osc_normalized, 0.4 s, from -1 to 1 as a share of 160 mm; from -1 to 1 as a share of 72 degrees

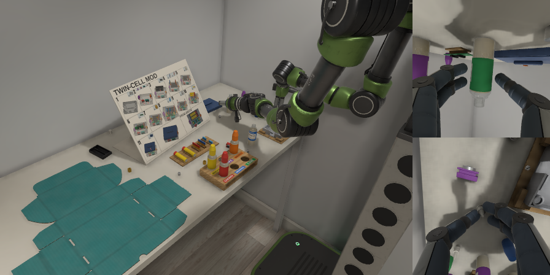R 469 -276 851, 1 1 -100, -33 94 0, 6, tips 0 -10 145, 12 10 148, -12 16 146. L 655 -133 878, 69 -58 -42, 64 77 0, 42, tips 0 30 145, 12 -29 147, -12 -29 146. Base. Camera -121 891 1545, 55 -61 -57, -73 -69 3

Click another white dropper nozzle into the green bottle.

[0.106, 0.079, 0.291, 0.240, -0.193, -0.339, 1.00, 0.000, 0.000, 0.000, 0.000, 0.000, 0.000, 0.000, 0.000, 0.000, 0.002, -0.004, 0.001, 0.001, 0.000, 0.000, 0.57, 0.000, -0.043, 0.000, 0.000, 0.042, 0.000, 0.000, 0.041, 0.000, 0.000, 0.000, 0.000]
